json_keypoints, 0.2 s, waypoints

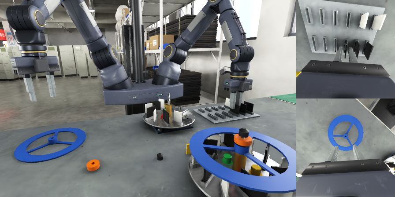R 401 -415 172, 0 0 -100, -61 79 0, 46. L 422 332 52, 0 0 -100, 0 100 0, 19. Base. Camera 975 -228 296, -92 26 -28, 28 96 -3
{"right": {"points": [401.5, -415.0, 292.4, 421.1, -441.8, 172.4, 380.8, -389.0, 172.4]}, "left": {"points": [422.4, 332.0, 172.2, 422.3, 351.5, 52.3, 422.2, 312.7, 52.2]}, "base": [0.0, 0.0, 0.000]}

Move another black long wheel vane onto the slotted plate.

{"right": {"points": [401.3, -415.1, 292.4, 421.0, -441.9, 172.4, 380.7, -389.1, 172.4]}, "left": {"points": [422.2, 332.9, 171.0, 422.2, 342.5, 50.9, 422.1, 322.5, 51.0]}}
